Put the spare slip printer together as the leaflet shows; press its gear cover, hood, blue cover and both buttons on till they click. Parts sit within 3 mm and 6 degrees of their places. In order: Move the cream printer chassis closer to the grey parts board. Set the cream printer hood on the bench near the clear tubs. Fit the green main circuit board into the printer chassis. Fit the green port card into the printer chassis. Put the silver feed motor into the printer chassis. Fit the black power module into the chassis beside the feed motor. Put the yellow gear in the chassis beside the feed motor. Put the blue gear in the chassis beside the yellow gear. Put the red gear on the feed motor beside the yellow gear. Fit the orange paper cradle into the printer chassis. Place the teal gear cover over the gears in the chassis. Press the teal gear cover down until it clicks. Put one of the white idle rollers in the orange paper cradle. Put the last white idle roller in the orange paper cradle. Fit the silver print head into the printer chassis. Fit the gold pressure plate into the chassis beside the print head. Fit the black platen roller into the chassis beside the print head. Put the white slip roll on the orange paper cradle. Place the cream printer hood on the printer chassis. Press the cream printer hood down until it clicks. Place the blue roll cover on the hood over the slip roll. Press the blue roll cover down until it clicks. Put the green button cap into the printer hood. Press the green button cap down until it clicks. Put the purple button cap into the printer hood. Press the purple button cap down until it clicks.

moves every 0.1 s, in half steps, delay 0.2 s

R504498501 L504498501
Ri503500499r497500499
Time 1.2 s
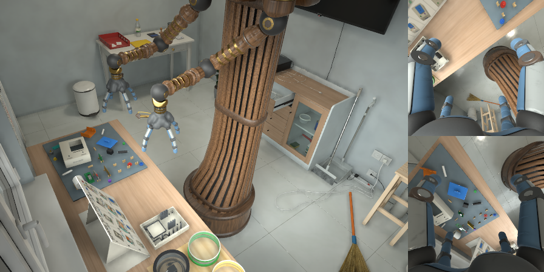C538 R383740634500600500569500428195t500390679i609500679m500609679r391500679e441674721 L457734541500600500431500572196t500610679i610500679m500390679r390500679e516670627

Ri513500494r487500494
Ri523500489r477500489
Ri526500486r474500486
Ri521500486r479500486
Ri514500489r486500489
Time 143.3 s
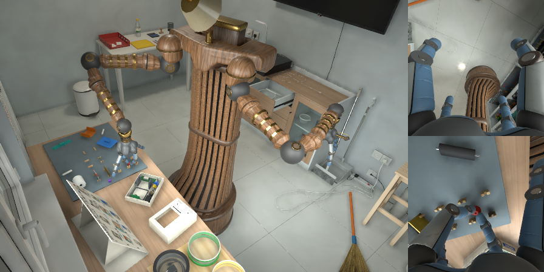C538 R401810577500600500589500454009t500485680i642500661m500514680r358500660e349674639 L686765568500600500522500402196t500610679i610500679m500390679r390500679e613709497

R500480502
R500480502e502480498
R499482504
R499488504
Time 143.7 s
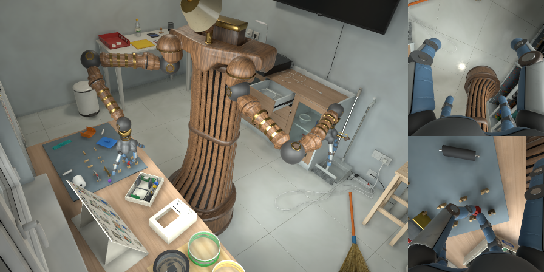C538 R401807577500600500589500454009t500486679i643500661m500514680r360500662e349672639 L686765568500600500522500402196t500610679i610500679m500390679r390500679e613709497

R500494502
R500498502
hold
hold
R500490500
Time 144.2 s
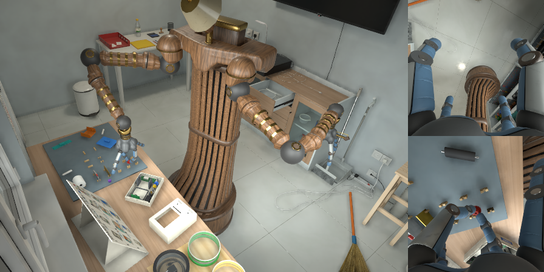C538 R401805577500600500589500454009t500486679i643500661m500514680r360500662e350669639 L686765568500600500522500402196t500610679i610500679m500390679r390500679e613709497

R505478497
R514468486498498500500
R526464472498494500500
R539468455500492500500e519484440
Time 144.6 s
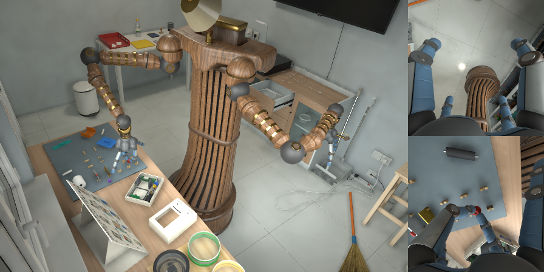C538 R402802576500600500589500454009t500486679i643500661m500514680r360500662e350667639 L686765568500600500522500402196t500610679i610500679m500390679r390500679e613709497

R549474440500490500500
R554480433500490500500
R557486431500490500500
R557490431498488500500e534510418
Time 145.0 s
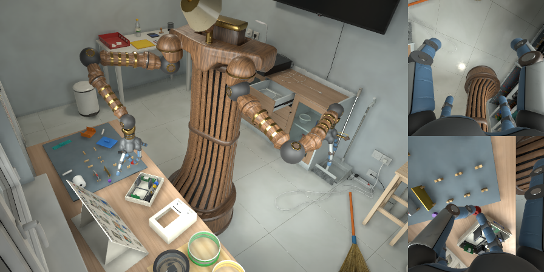C538 R411795564500600500592500460009t500486679i643500661m500514680r360500662e353664629 L686765568500600500522500402196t500610679i610500679m500390679r390500679e613708497

R557494431498488500500
R558494432498488500500
R558496432498488500500e541518425
R557500431498490500500e545516426
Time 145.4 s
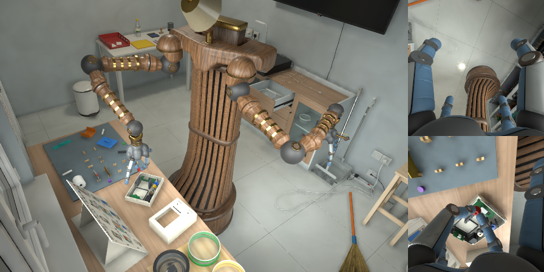C538 R424793548500600500595500468009t500486679i643500661m500514680r360500662e360666611 L686765568500600500522500402196t500610679i610500679m500390679r390500679e613709497

R557502431498490500500e544520432
R554504437498490500500e546524436
R547510444498490500500e545526442
R537514457498492500500
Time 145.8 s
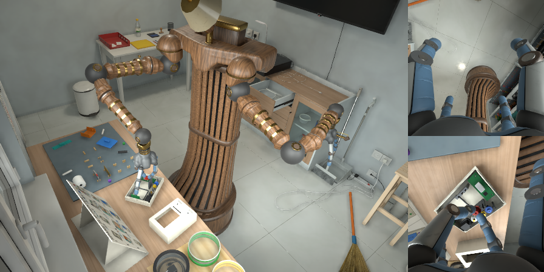C538 R437794532500600500597500476009t500486679i643500661m500514680r360500662e369670595 L686765568500600500522500402196t500610679i610500679m500390679r390500679e613709497

R524518471
R512520486498498500500
R503518496
R499510504
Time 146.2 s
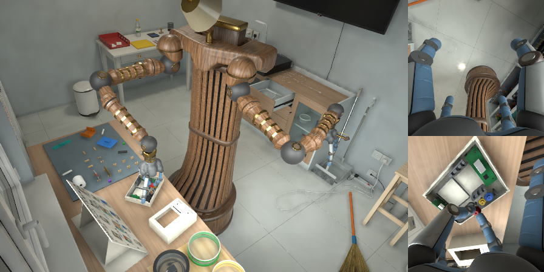C538 R444798522500600500598500481009t500486679i643500661m500514680r360500662e377675585 L686765568500600500522500402196t500610679i610500679m500390679r390500679e613708497

R499502504
hold
hold
R500500502
R500502502
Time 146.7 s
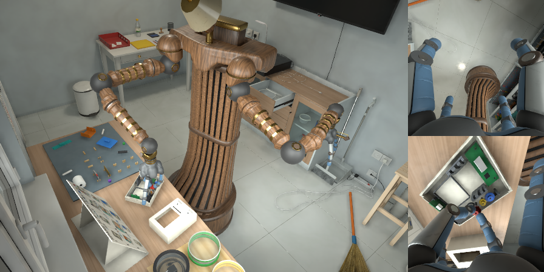C538 R444800522500600499598499481009t500486679i643500661m500514680r360500662e377678585 L686765568500600500522500402196t500610679i610500679m500390679r390500679e613708497

R500502502
R500502502
R500502502
R500504502
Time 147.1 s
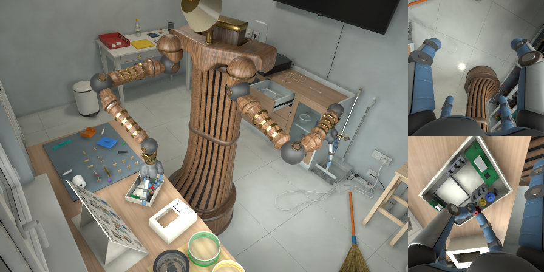C538 R445800522500600499598499481009t500486679i643500661m500514680r360500662e377678585 L686765568500600500522500402196t500610679i610500679m500390679r390500679e613708497

R500506502
R500508502
hold
hold
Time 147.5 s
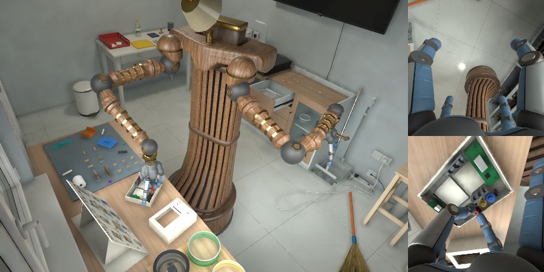C538 R444802522500600499598499481009t500486679i643500661m500514680r360500662e377679584 L686765568500600500522500402196t500610679i610500679m500390679r390500679e613708497

hold
R499506504
R499514504t500501499
R500512502t500501500m500499500
R500502502t500499500m500501500e507498493
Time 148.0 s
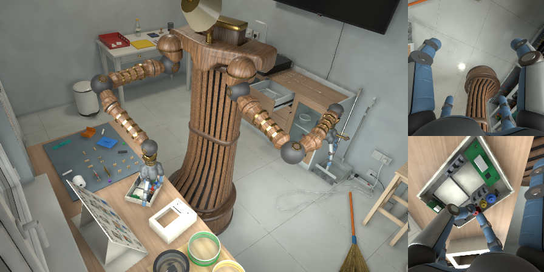C538 R444803522500600499598499481009t500486679i643500661m500514680r360500662e378681584 L686765568500600500522500402196t500610679i610500679m500390679r390500679e613708497

Rt500499500m500502500
Rt500498500m500502500
Rt500497500m500503500
Rt500497500i501500499m500504500r498500499
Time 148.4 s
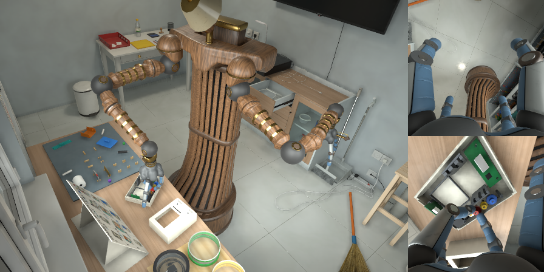C538 R444804522500600499598499481011t500484680i643500661m500515680r360500662e378680584 L686765568500600500522500402196t500610679i610500679m500390679r390500679e613708497

Ri502500498m500503499r496500497
Rm500501499r496500497
Rt500500499i504500497r497500497
Rr497500498
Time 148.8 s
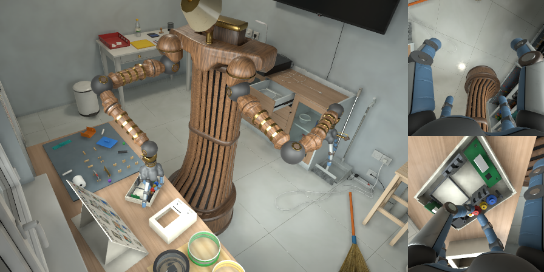C538 R444804522500600499598499481018t500481680i642500661m500519679r357500660e378680584 L686765568500600500522500402196t500610679i610500679m500390679r390500679e613708497

R500488502
R497476504
R490464513500504500500
R478458525500508500500t500497500m500503500
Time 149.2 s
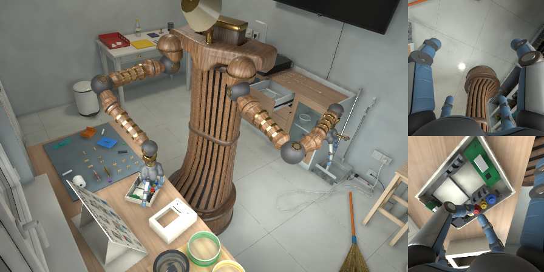C538 R444803522500600499598499481018t500481679i645500658m500519679r354500657e378680584 L686765568500600500522500402196t500610679i610500679m500390679r390500679e613708497

R451462547500516500500t500491500m500509500e461462549
R429474570500526500500t500486500m500514500e447464569
R417486585500530500500t500484500m500517500e439472586
R410494590500532500500t500483500m500518500e442478593
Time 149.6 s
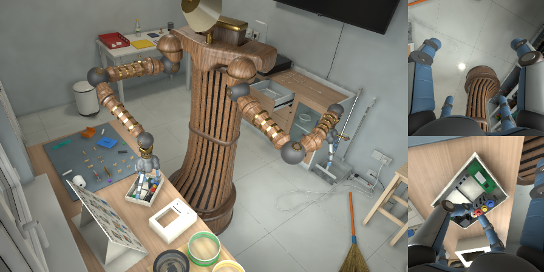C538 R437795530500600499596500472028t500476678i646500658m500524679r354500658e372673591 L686766568499600500522500402196t500610679i610500679m500390679r390500679e613709497

R410500590502532498500t500483500m500519500e448482595
R412500588502532498500t500487500m500515500e453480598
R412500588502532500500t500492500e459480601
R412500588502532500500e465482604
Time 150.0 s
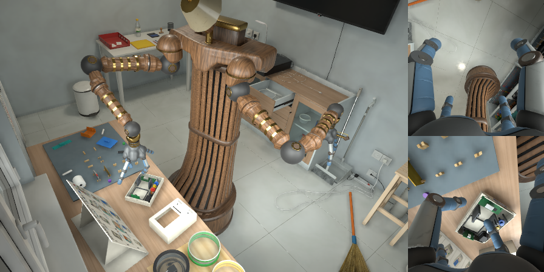C538 R417794549500600499586499449071t500454679i646500658m500545679r354500658e359667612 L686765568499600500522500402196t500610679i610500679m500390679r390500679e613708497

R410500590502532500500e470480609
R410500590500532500500e478480610
R412500588500530500500e487480605
R410498588502530500500e493480604
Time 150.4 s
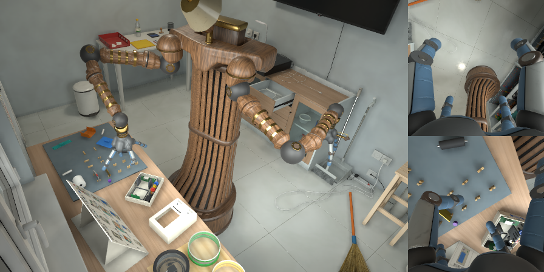C538 R397794569500600499570499429083t500449679i646500658m500551679r354500658e351663637 L686765568499600500522500402196t500610679i610500679m500390679r390500679e613708497

R412498588502532500500e497482605
R412500588502532500500e504482600
R412500590500532500500e510482596
R412500588500532502500e514484595
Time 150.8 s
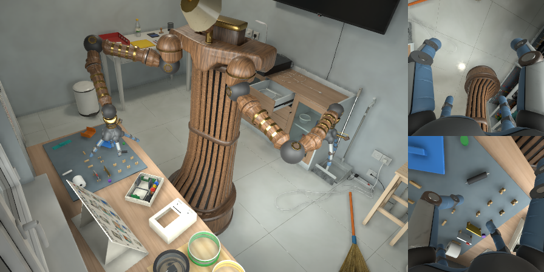C538 R378794589500600499551499414083t500449679i646500658m500551679r354500658e349658662 L686765568499600500522500402196t500610679i610500679m500390679r390500679e613708497

R410500588500532502500e517486589
R412500588502532500500e519490580
R412500588502530500500e520500584
R415500585500530500500e524542611
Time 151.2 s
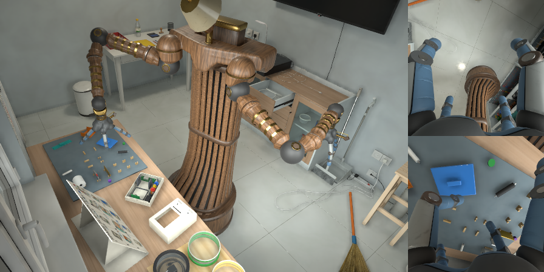C538 R358794608500600499528499404083t500449679i646500658m500551679r354500658e353654684 L686765568499600500522500402196t500610679i610500679m500390679r390500679e613709497

R415500585500532500500e528558613
R412500588500532502500
R412500588500532502500
R415502587502532500500e520506541
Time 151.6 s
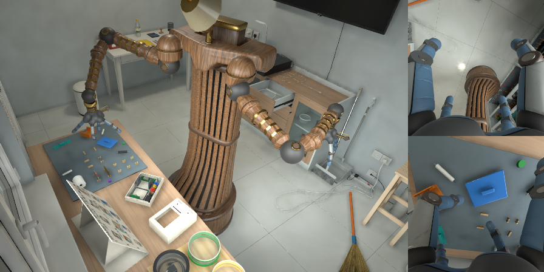C538 R338794628501600499504499400083t500449679i646500658m500551679r354500658e358661707 L686765568499600500522500402196t500610679i610500679m500390679r390500679e613709497

R422508578502528500500e514510528
R434516567502524502500e509518522
R459526543500516502500e501524508
R481530519500506502500
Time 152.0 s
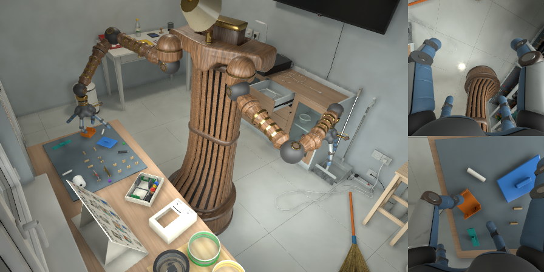C538 R320795646501600500481500402083t500449679i646500658m500551679r354500658e363664718 L686765568500600500522500402196t500610679i610500679m500390679r390500679e613709497

R495520505
R502506500
hold
R502498502
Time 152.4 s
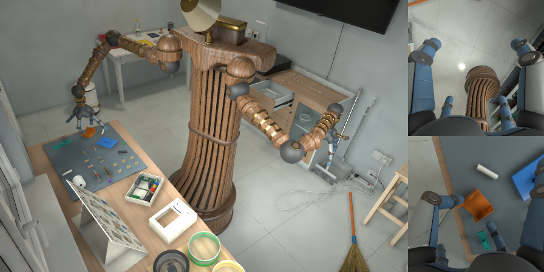C538 R316801650500600500476500403083t500449679i646500658m500551679r354500658e364668719 L686765568500600500522500402196t500610679i610500679m500390679r390500679e612709497

hold
R502510500
R502524498
R500526500
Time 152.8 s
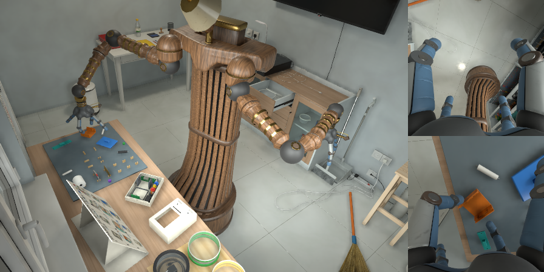C538 R316801650500600500476500403083t500449679i646500658m500551679r354500658e364668720 L686765568500600500522500402196t500610679i610500679m500390679r390500679e612709497

R500518502
R502510502
hold
R502498500
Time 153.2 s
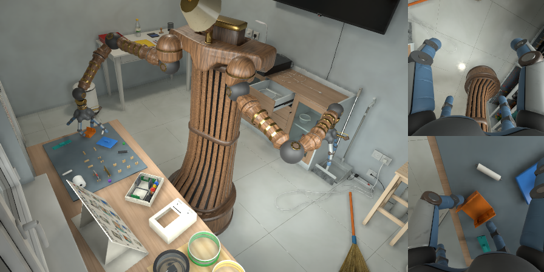C538 R316806650500600500476500403083t500449679i646500658m500551679r354500658e363672719 L686765568500600500522500402196t500610679i610500679m500390679r390500679e612709497

Rt500502500m500498500
Rt500504500m500496500
Rt500504500m500496500
Rt500504500m500496500
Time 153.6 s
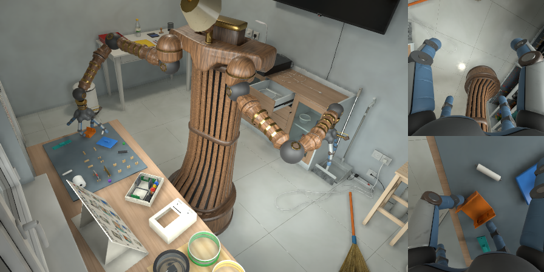C538 R316806650500600500476500403081t500450679i646500658m500551679r354500658e363673719 L686765568500600500522500402196t500610679i610500679m500390679r390500679e613709497

Rt500504500m500496500
Rt500504500m500496500
Rt500499500m499500500
Rt500502499i499500501m500496499r501500501
Rt500506498i493500506m500491497r504500504
Rt500508497m500488496r508500507
Ri492500506r509500507
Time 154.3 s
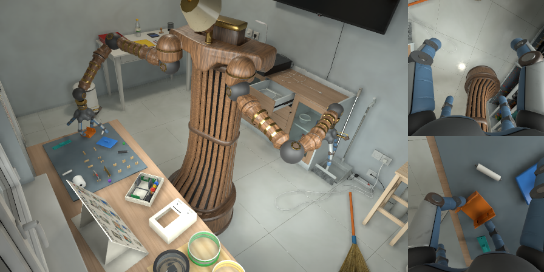C538 R316806650500600500476500403071t500455678i645500658m500546679r354500658e363673719 L686765568500600500522500402196t500610679i610500679m500390679r390500679e613709497

Rt500508498i492500506m500489497r508500507
Ri492500506r508500506
R502494502i492500505r508500505
R502488502i492500505r508500505
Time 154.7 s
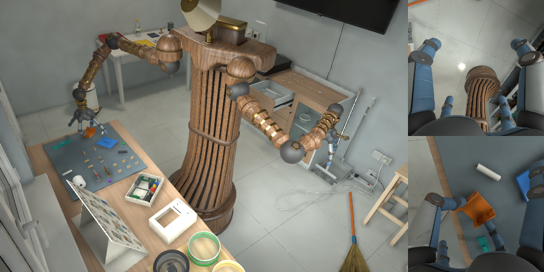C538 R316806650500600500476500403069t500456678i637500665m500545678r364500666e363673719 L686765568500600500522500402196t500610679i610500679m500390679r390500679e613709497

R500482500i492500505r506500504
R500478500i492500505r507500504
R502480502i491500505e502482500
R502484502
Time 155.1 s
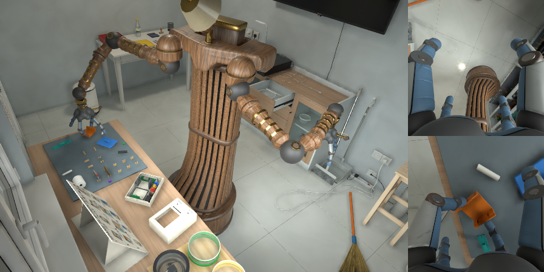C538 R316804650500600500476500403069t500456678i627500671m500545678r373500672e363671719 L686765568500600500522500402196t500610679i610500679m500390679r390500679e613709497

R500490502r503500501
hold
Ri498500501r503500501
R502498500r504500502
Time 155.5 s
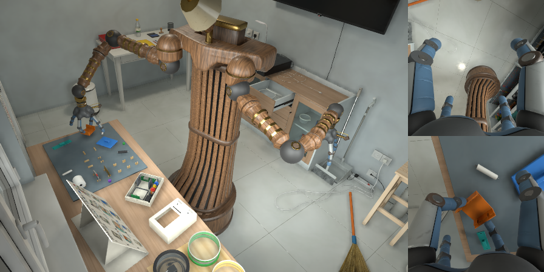C538 R316801650500600500476500403069t500456678i618500676m500545678r379500675e364668719 L686765568500600500522500402196t500610679i610500679m500390679r390500679e612708497

R502496500
R502488500
R504480501
R509468491500498500500
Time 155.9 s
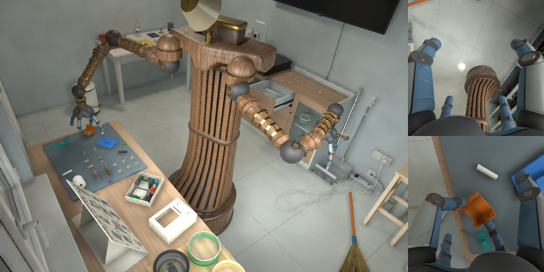C538 R316800650500600500476500403069t500456678i617500677m500545678r383500677e364668719 L686765568500600500522500402196t500610679i610500679m500390679r390500679e612708497

R519462481500494500500
R532464464500486500500e496470483
R544470450500482500500e492472475
R553480439500480500500e487482468
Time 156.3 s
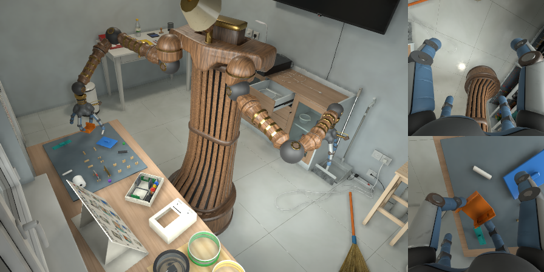C538 R320792645500600500481500402069t500456678i617500677m500545678r384500677e364662719 L686765569500600500522500402196t500610679i610500679m500390679r390500679e612709497

R556488435500476500500e483488463
R558494436500476498500e481498463
R558498436500476498500e479504461
R558500436498476500500e479502452
